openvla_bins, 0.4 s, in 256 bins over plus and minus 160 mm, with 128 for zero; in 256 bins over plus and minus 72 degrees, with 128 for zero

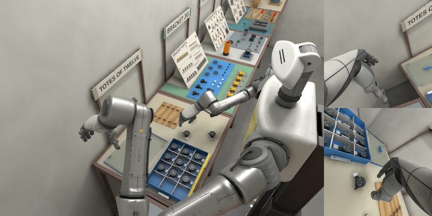R 145 97 1400, -11 54 83, -93 24 -28, 30, tips 13 19 134, 17 83 135, 7 47 80, -11 43 72. L -209 112 813, 3 71 70, 91 27 -32, 104, tips 9 10 133, 25 -112 135, 6 -113 135, -11 -113 131. Base. Camera 1133, -3 -71 -70

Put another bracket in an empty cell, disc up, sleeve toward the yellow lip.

166 85 181 131 133 134 73 128 128 128 128 128 128 128 128 128 128 128 128 128 128 128 128 128 128 255 128 128 128 128 128 128 128 128 128 128 128 128 128 128 128
